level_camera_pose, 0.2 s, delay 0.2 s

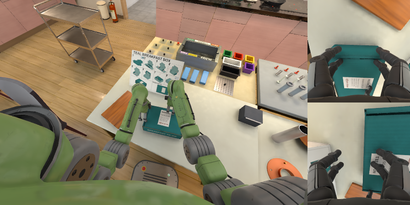R 127 729 424, 4 99 13, -22 13 -97, 84, tips 18 -50 147, 18 50 146, -18 40 147, -18 -50 147. L -58 738 375, 6 100 1, 22 -3 98, 84, tips 18 50 147, 18 -50 147, -18 -50 147, -18 49 147. Base. Camera 1610, 0 85 53, 100 0 0
R532682356504599513478513403084t500500500i500500500m500500500r500500500 L486684344506600501522497598084t500500500i500500500m500500500r500500500 B500500500

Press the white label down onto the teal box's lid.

R532684346505599513478514403084t500501500i500499500m500514500 L486685343506600501522497598084m500504500r500499500
